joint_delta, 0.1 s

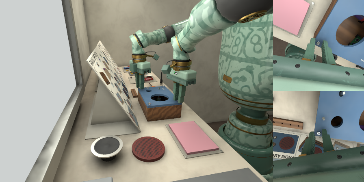R joints 75 21 -79 81 104 -108 -118, 518 -94 884, 0 0 -100, -51 86 1, 18. L joints 95 22 -113 114 102 -82 142, 375 65 883, 1 0 -100, 41 -91 0, 18. Torso joints 337. Base. Camera 556 629 1145, -3 -93 -37, -100 4 -3

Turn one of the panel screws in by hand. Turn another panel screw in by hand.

R499501500499500500498482 L500501500501501499497482 B500500500
